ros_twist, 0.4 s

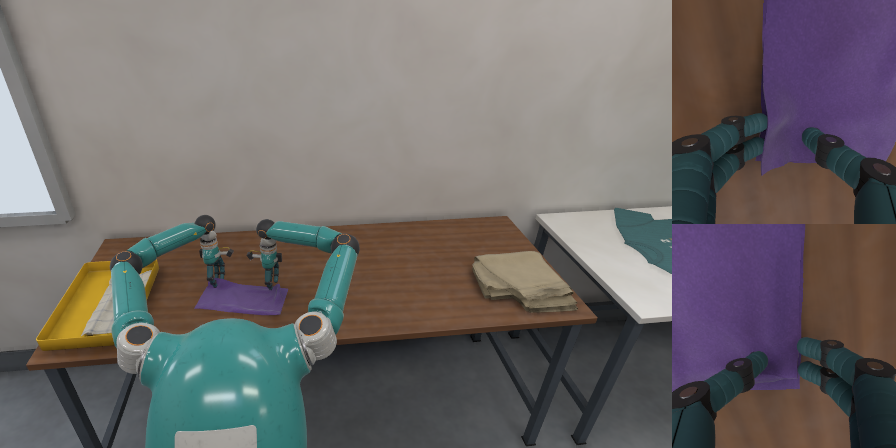R 545 -88 841, 0 0 -100, 98 -18 0, 25, tips 0 -23 145, 12 19 146, -12 20 146. L 587 121 832, -12 -5 -99, -98 18 11, 29, tips 0 24 145, 12 -21 146, -12 -23 147. Base. Camera -756 -212 1877, 85 -8 -52, -9 -100 0

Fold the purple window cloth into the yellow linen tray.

right_twist: {linear: {x: 0.000, y: -0.001, z: 0.002}, angular: {x: 0.00, y: 0.00, z: 0.00}}
right_gripper: {position: 0.034}
right_thumb: {thumb_x: 0.000, thumb_y: 0.011, thumb_z: -0.001}
right_index: {index_x: 0.000, index_y: 0.000, index_z: 0.000}
right_middle: {middle_x: 0.000, middle_y: -0.012, middle_z: 0.001}
left_twist: {linear: {x: 0.008, y: -0.001, z: 0.002}, angular: {x: -0.01, y: -0.07, z: 0.00}}
left_gripper: {position: 0.035}
left_thumb: {thumb_x: 0.000, thumb_y: -0.006, thumb_z: 0.000}
left_index: {index_x: 0.000, index_y: 0.006, index_z: 0.000}
left_middle: {middle_x: 0.000, middle_y: 0.004, middle_z: 0.000}
cmd_vel: {linear: {x: 0.000, y: 0.000}, angular: {z: 0.000}}
